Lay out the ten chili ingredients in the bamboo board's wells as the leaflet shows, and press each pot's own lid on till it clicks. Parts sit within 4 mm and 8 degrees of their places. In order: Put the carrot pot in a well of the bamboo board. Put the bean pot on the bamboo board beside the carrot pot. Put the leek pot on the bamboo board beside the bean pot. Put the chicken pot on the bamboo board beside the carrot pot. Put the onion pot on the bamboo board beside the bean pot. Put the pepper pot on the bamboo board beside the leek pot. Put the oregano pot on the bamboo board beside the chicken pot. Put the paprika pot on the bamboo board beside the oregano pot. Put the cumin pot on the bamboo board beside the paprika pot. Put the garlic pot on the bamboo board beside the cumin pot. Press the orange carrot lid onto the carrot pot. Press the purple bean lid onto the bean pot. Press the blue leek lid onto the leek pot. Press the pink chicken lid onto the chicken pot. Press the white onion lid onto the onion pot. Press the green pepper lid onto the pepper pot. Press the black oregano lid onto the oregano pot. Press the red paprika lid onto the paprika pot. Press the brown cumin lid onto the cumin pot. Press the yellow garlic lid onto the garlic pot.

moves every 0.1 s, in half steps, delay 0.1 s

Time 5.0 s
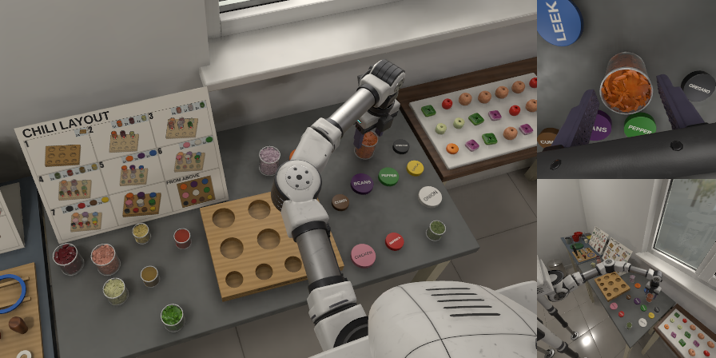C557 R572777460500600501582499557063e520720386

R500516500
R500508500
hold
hold
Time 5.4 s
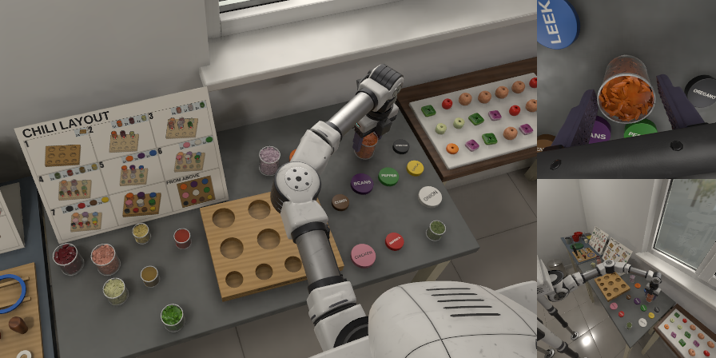C557 R572780460500600501582499557063e519721386

R500498500500500500481
hold
hold
hold
hold
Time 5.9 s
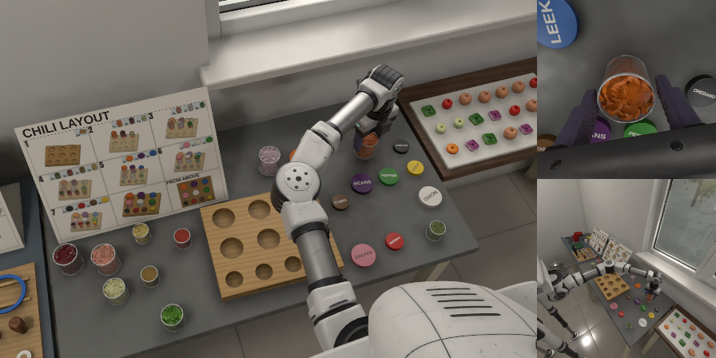C557 R572780460500600501582499557054e519721386

hold
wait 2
R492488494500498500490
R478474486
R452464471500496500500
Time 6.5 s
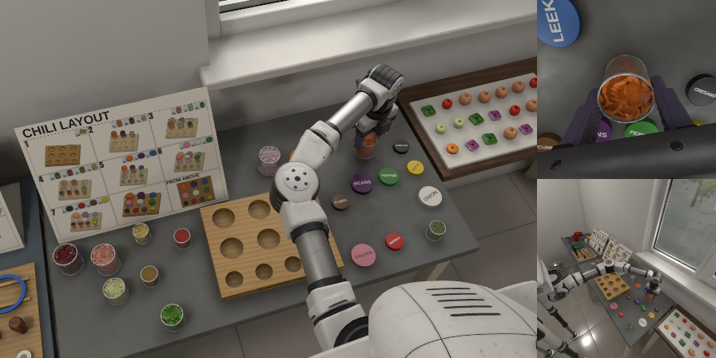C557 R571778459500600501582499558052e519721385

R428464454498494499500
R412468445498492499500
R407474443498492499500
R406480440499492502500
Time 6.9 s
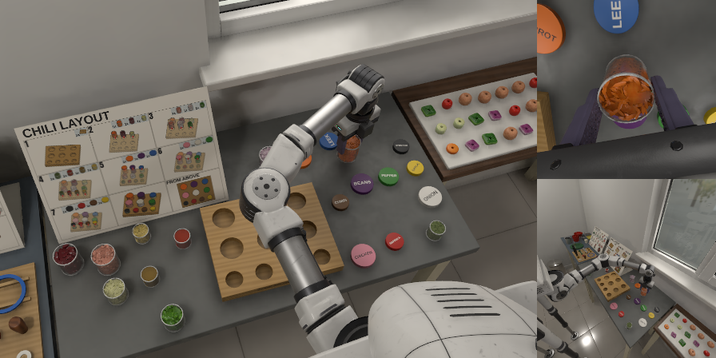C557 R557772450500600501579499561051e504717379

R406482440499492502500
R406484440498492499500
R406486440498492499500
R404488440498492499500
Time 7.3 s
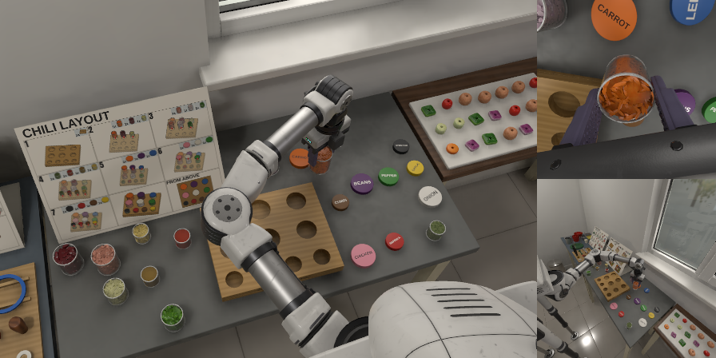C557 R537768438500600501576499565051e487714366

R405490442498494499500
R405492442498494499500
R406494440500492500500
R404494440500492500500
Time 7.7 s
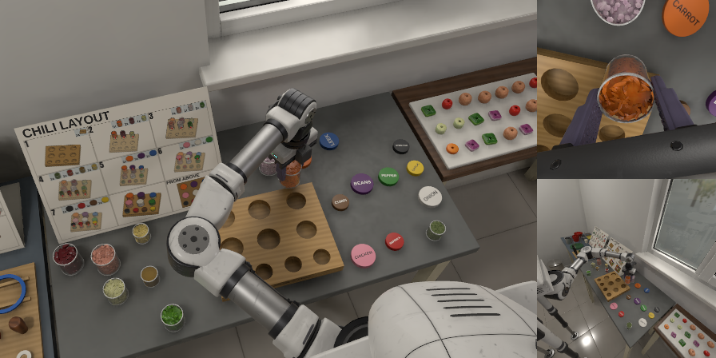C557 R518766426501600501572499569051e473713350

R406494440499492502500
R405498442497492501500
R405500442498492499500
R407504443500492500500
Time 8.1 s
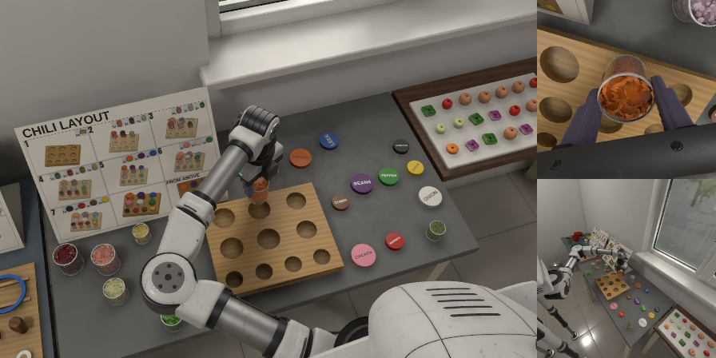C557 R498766414500600501568500573051e464713332

R412506445500492500500
R433510459
R455512472500496500500
R479510487
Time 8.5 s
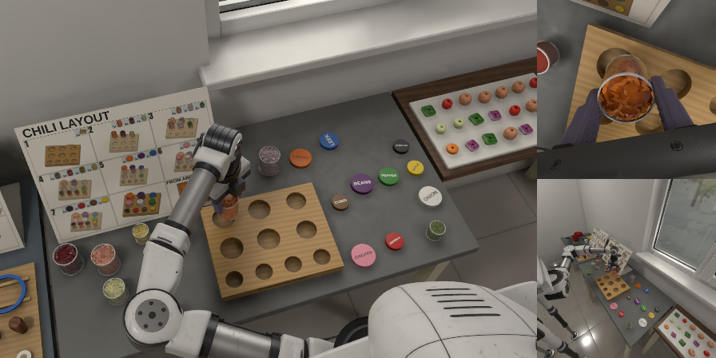C557 R482767404501600501565499576051e459714317

hold
hold
hold
R498512499
R496524500
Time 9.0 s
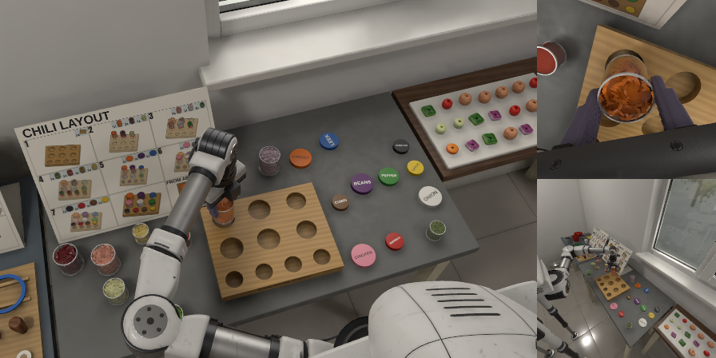C557 R481768403500600501564499577051e459715315

R497532501
R500532500
R503528499
R500520500
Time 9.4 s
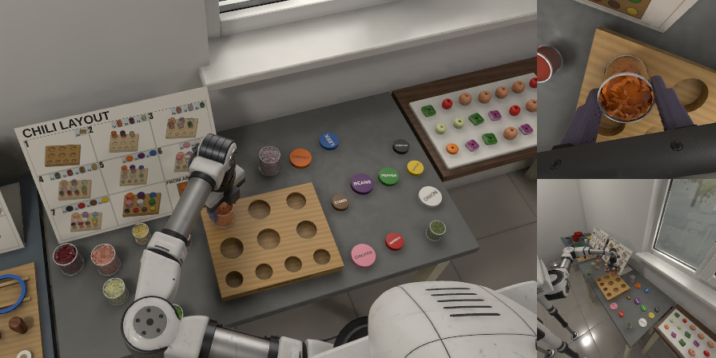C557 R480774403500600501564499577051e458718315

hold
R500502500
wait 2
R500500500500500500514
R500500500500500500510
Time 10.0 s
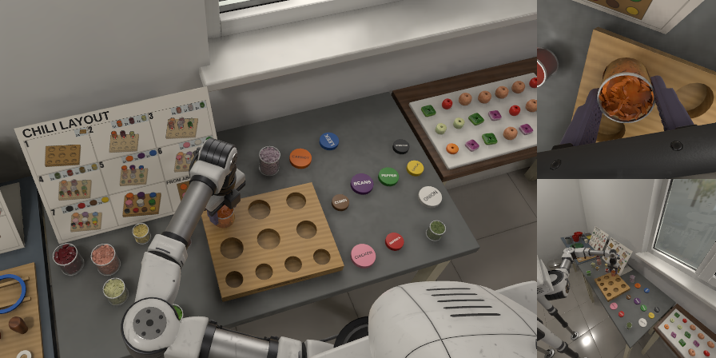C557 R480776403500600501564499577051e458719315

hold
hold
hold
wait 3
R500484500
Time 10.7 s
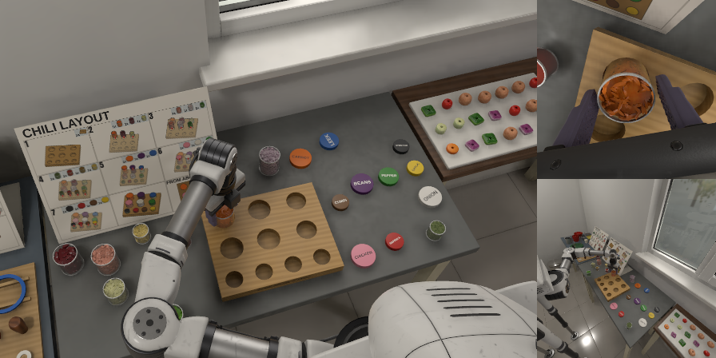C557 R480776403500600501564499577061e458719315

R500464500
R498440499
R493430497
R466444488498498499500
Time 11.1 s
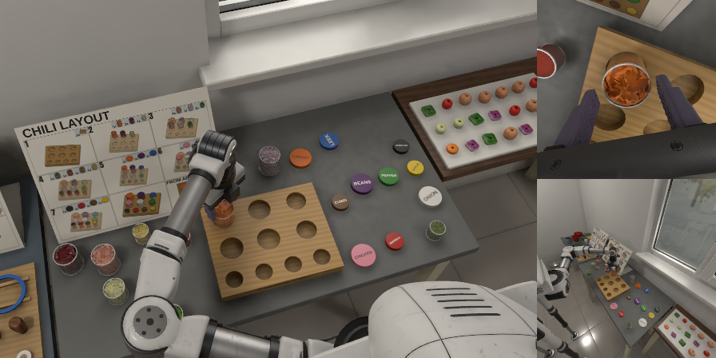C557 R480768403500600501564499577061e458716315

R435468479498494499500
R410488471500492500500
R399498468500492500500
R395502466499490502500
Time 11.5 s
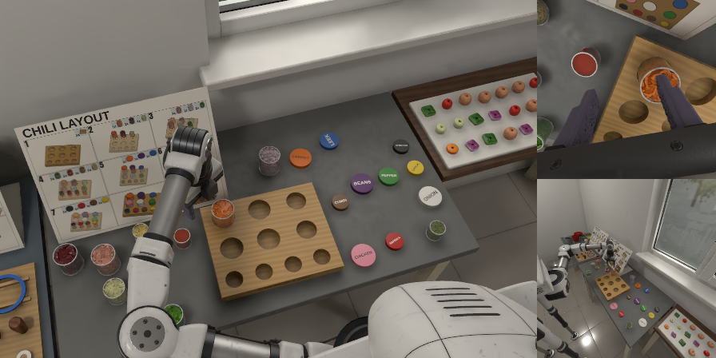C557 R466762398500600501561499579061e458712309

R395504466499490502500
R396506464500490500500
R394508464500492500500
R394510464500492500500
